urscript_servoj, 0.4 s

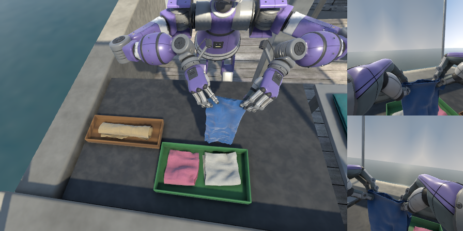R joints 115 49 -72 130 41 -64 93, 528 -22 1122, 35 53 -77, 91 0 41, 0, tips 13 41 125, 26 48 125, 2 51 127, -13 47 122. L joints 108 63 -66 130 48 -49 85, 528 82 1122, 32 -61 -73, -91 0 -40, 0, tips 17 -42 123, 21 -58 125, 4 -57 124, -12 -53 122. Torso joints 396. Base. Camera 908 -49 1647, -51 -16 -85, -14 98 -11
servoj([2.0091, 0.8503, -1.2488, 2.2638, 0.7175, -1.1208, 1.6265]) # right
rq_move(255) # right
set_thumb([0.013, 0.041, 0.125]) # right
set_index([0.026, 0.048, 0.125]) # right
set_middle([0.002, 0.051, 0.127]) # right
set_ring([-0.013, 0.047, 0.122]) # right
servoj([1.8894, 1.0918, -1.1483, 2.2719, 0.8464, -0.8616, 1.4873]) # left
rq_move(255) # left
set_thumb([0.017, -0.042, 0.123]) # left
set_index([0.021, -0.058, 0.125]) # left
set_middle([0.004, -0.057, 0.124]) # left
set_ring([-0.012, -0.053, 0.122]) # left
set_torso([0.396])
set_base([0.000, 0.000, 0.0000])

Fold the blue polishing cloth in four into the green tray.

servoj([2.0087, 0.8541, -1.2474, 2.2660, 0.7192, -1.1185, 1.6257]) # right
rq_move(254) # right
set_thumb([0.018, 0.069, 0.112]) # right
set_index([0.019, 0.035, 0.119]) # right
set_middle([0.005, 0.040, 0.121]) # right
set_ring([-0.013, 0.048, 0.122]) # right
servoj([1.8899, 1.0929, -1.1476, 2.2737, 0.8463, -0.8634, 1.4882]) # left
set_thumb([0.018, -0.065, 0.112]) # left
set_index([0.020, -0.041, 0.119]) # left
set_middle([0.004, -0.052, 0.122]) # left
set_base([-0.001, 0.000, -0.0001])
